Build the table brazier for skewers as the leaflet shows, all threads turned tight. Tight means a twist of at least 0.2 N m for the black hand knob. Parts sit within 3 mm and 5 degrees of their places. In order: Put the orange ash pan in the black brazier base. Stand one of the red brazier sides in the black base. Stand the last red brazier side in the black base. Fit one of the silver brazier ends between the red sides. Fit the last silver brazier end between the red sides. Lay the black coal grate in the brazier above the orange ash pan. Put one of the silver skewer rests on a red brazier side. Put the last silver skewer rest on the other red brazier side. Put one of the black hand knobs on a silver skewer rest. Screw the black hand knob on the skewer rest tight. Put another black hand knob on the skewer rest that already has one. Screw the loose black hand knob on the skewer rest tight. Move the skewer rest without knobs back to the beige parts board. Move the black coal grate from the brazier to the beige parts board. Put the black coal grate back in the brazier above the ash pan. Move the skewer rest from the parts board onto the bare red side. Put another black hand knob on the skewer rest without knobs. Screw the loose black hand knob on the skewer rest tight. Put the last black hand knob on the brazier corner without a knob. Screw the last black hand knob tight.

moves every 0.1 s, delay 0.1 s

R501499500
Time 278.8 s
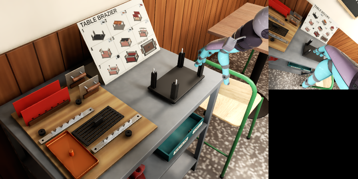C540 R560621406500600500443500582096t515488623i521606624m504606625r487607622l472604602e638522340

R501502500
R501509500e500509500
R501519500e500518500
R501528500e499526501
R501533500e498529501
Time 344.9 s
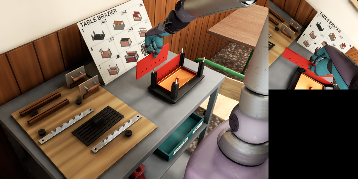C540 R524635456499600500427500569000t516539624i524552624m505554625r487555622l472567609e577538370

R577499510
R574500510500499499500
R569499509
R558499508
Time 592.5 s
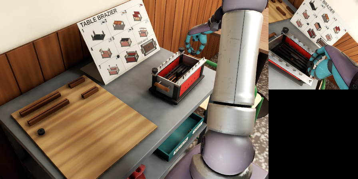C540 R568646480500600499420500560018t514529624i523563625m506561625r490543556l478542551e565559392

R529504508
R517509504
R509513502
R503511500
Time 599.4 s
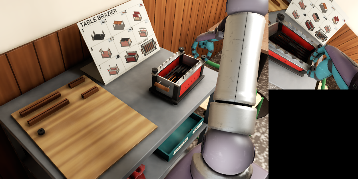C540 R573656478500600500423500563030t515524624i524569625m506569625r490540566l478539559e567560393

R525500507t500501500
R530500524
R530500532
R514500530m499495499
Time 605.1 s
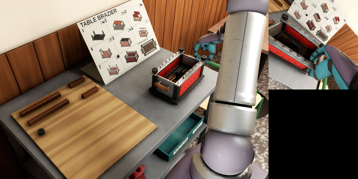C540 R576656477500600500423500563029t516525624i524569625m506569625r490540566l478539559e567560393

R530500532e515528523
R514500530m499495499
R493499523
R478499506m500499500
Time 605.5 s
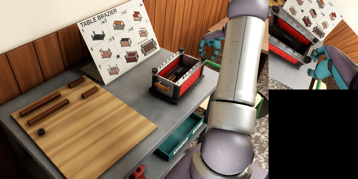C540 R582656487500600500423500563029t515525624i524569626m506569625r490540566l478539559e571568400

R474499489
R476499478501500500500m500501500
R478499473
R488499468t505502500
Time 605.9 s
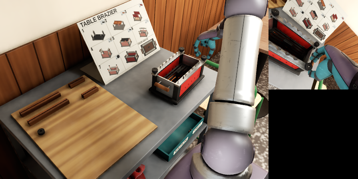C540 R576656484500600500423500564032t510521625i524569625m506569625r490540566l478539559e568566398

R501499468t507506500
R516499486
R525499507t500501500
R529500525
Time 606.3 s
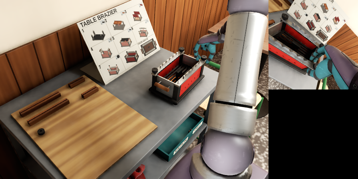C540 R576656478500600501422499563029t516526625i524569625m506571626r490540566l478539559e568561393

R529500531m500497500
R513500529m500495499
R493499523
R478499506m500500499
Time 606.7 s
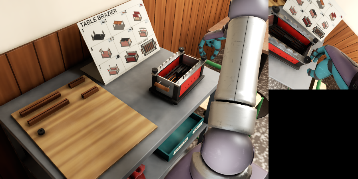C540 R582656487500600500423500563029t515525625i524569626m507568625r490540566l478539559e571568399

R474499490m500501500e484488493
R476499478
R478499473
R488499468t505502500
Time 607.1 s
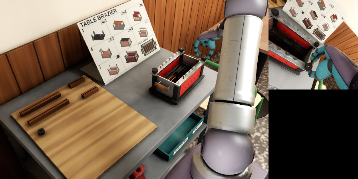C540 R575656483500600501423500564034t510520625i524569625m507569625r490540566l478539559e567564397

R501499468t507506499
R516499485t504505499
R525499507t501501500
R529500525t499500500
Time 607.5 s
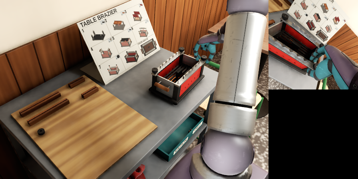C540 R576656477500600501423499563029t516526624i524569625m507571626r490540566l478539559e568561393

R529500532t499499500
R513500529m499495499
R493499523
R478499506m500499500
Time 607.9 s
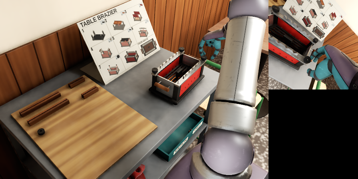C540 R582656487500600500423500563029t516525624i524569626m506569625r490540566l478539559e571568400

R474498490
R476499478
R478499473
R488499468
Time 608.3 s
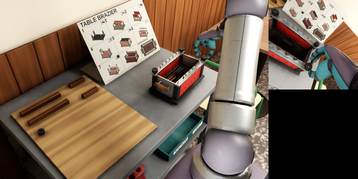C540 R576656485500600501423500563032t509522624i524569625m506569625r490540566l478539559e568565398

R501499467t508506500e497484483
R516499485
R525499507t501502500
R529500525t499500500
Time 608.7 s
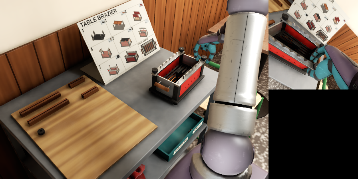C540 R576656477499600501422499563029t516525624i524569625m507570626r490540566l478539559e568561393

R531500531
R517500520
R500499506500499500500
R484499493500492500500i499496499
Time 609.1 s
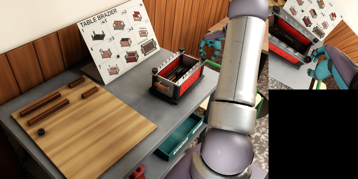C540 R583656485500600500423500563030t515525624i524571626m507569625r490540566l478539559e571567398

R480498488500485500500
R485499489500479500500
R493499492500476500500
R498499496500474500500
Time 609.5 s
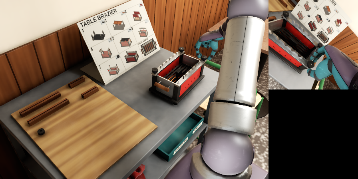C540 R577656482500600500412500548028t515525624i523568625m507569625r490540566l478539559e571568399

R500499497500475500500i500501500
R500499498500481500500
hold
R500499498
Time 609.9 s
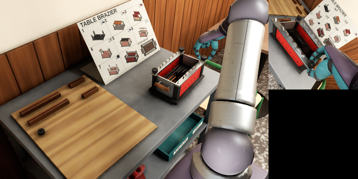C540 R577656482500600500404500528029t515525624i523569625m507569625r490540566l478539559e573572402

hold
hold
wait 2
R500499499t500505500i500496500m500495500
hold
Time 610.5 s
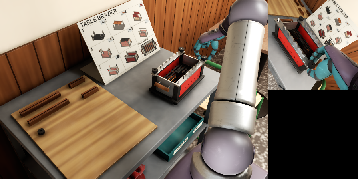C540 R577656482500600500404500527027t515526624i523568625m507568625r490540566l478539559e573573402

Rm500495500
R500499499501501500500t500499500i500496500m500499500
hold
Ri500496501
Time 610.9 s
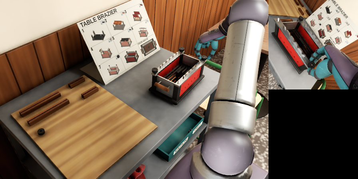C540 R577656482500600500404500527022t515527625i523564625m507565626r490540566l478539559e573572402

R500499499500501500500t500508498i500498499m500495498r500500499
R500499499500502500500t501519495i499493497m499491496r500500497l501501498
R500499499500508500500t502523493i499491496m499489495
R500499499500514500500t502524492i498489496m499488495r500500497l501501497
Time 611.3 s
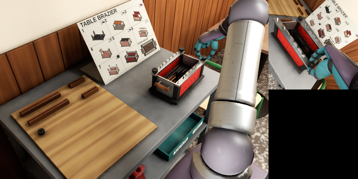C540 R577656482500600500404500528019t516530624i524563625m506564625r490540565l479539558e573572402

R499499499500519500500t502526490i498488496m499486494r500500497
R499499499500522500500t503529488i498487495m499484493r500500497l500500498
R499499500500524500500t504532486i498486495m499483492r500500497l500500498e487482489
R499498500501524500500r500500497l500500498
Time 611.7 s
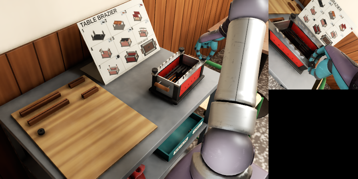C540 R577656482500600500411500546017t514531624i524561624m505563625r490540561l479540555e572569400

R499498500501524500500l500501498
R499498500501524500500r500501497l500501498
R499498500500524500500
R499499501500524500500
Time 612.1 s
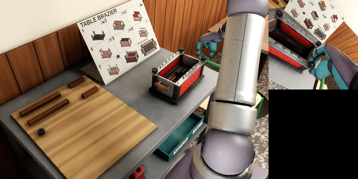C540 R577656482500600500425499566016t512531624i524561624m504563625r490540558l479541553e568563396

R499498501500524500500t508531486r499501499l500501498
R499498501500523500500
R499498501501518500500
Rt509532486r500502499
